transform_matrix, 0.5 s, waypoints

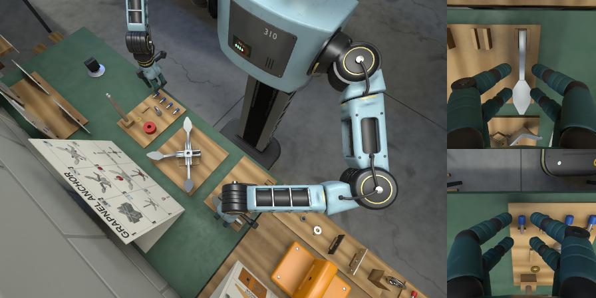R 252 -368 59, 0 0 -100, 2 100 0, 21, tips 19 -19 131, 19 19 131, -19 19 131, -19 -19 131. L 458 202 66, 0 0 -100, 100 -2 0, 24, tips 18 20 131, 19 -20 131, -19 -20 131, -19 20 131. Base. Camera 561 230 843, -31 -22 -92, -63 77 3
right matrix: -1.000 0.019 -0.002 0.252 0.019 1.000 0.001 -0.368 0.002 0.001 -1.000 0.059; gripper: 0.021; thumb: 0.019 -0.019 0.131; index: 0.019 0.019 0.131; middle: -0.019 0.019 0.131; ring: -0.019 -0.019 0.131
left matrix: 0.023 1.000 0.002 0.458 1.000 -0.023 0.001 0.202 0.001 0.002 -1.000 0.066; gripper: 0.024; thumb: 0.018 0.020 0.131; index: 0.019 -0.020 0.131; middle: -0.019 -0.020 0.131; ring: -0.019 0.020 0.131
base: 0.000 0.000 0.000

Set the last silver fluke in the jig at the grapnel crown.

right matrix: -1.000 0.019 -0.002 0.252 0.019 1.000 0.000 -0.368 0.002 0.000 -1.000 0.059
left matrix: 0.024 1.000 0.002 0.459 1.000 -0.024 0.001 0.202 0.001 0.002 -1.000 0.021
